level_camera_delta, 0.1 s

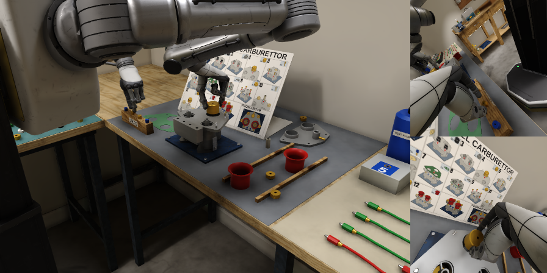R 20 405 1051, 0 100 0, 90 0 43, 22, tips 14 23 134, 16 75 135, 7 48 68, -11 46 60. L -274 467 1187, 3 100 -5, -51 6 86, 11, tips 15 -31 134, 16 -70 136, 7 -47 80, -11 -44 71. Base. Camera 537, -1 45 89, 100 2 0

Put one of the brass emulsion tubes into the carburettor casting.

R500505500500500500484t500515497i502485496m500500500r500500500 L499506500500490500499t500500500i500500500m500500500r500500499
